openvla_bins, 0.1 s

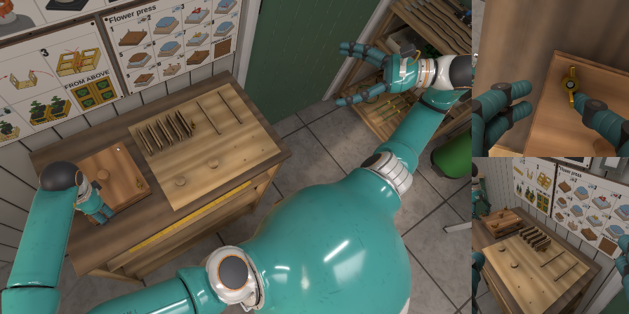R 252 -193 683, -95 -7 31, 17 -94 30, 126, tips 0 -75 146, 12 74 147, -12 74 147. L -367 141 793, -9 42 90, -75 -63 22, 39, tips 0 30 146, 12 -26 147, -12 -25 146. Base. Camera 892, 10 -43 -89

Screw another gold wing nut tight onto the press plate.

128 128 128 128 128 128 255 128 128 128 128 128 128 128 128 128 122 127 127 127 129 127 75 128 128 128 128 128 128 128 128 128 128 128 128
